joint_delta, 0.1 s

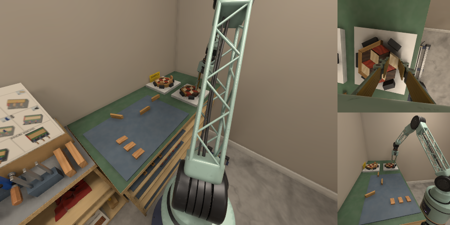R joints 68 38 90 8 49 17, 386 -770 79, 12 0 -99, -99 0 -12, 35. Torso joints 23. Base. Head -52 41. Camera 32 144 601, 47 -59 -66, -79 -62 0

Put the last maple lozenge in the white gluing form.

R500500499500501495512
